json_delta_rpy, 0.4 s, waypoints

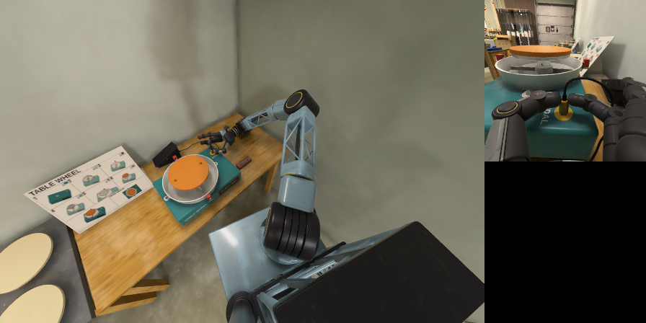R 679 92 860, -34 94 -10, 94 34 0, 9, tips 0 -19 157, 30 106 170, 0 14 159, -30 109 169. Camera 7 174 1626, 54 -23 -81, -40 -92 0

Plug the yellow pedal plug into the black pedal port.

{"arm": {"position": {"x": -0.6, "y": 1.4, "z": -1.1}, "rotation": {"roll": 0.1, "pitch": 0.1, "yaw": 0.0}, "grip": 0.20, "thumb": {"thumb_x": 0.0, "thumb_y": -8.8, "thumb_z": 1.4}, "index": {"index_x": 0.0, "index_y": 15.3, "index_z": -10.2}, "middle": {"middle_x": 0.0, "middle_y": 11.0, "middle_z": 1.5}, "ring": {"ring_x": 0.0, "ring_y": 13.2, "ring_z": -10.2}}}
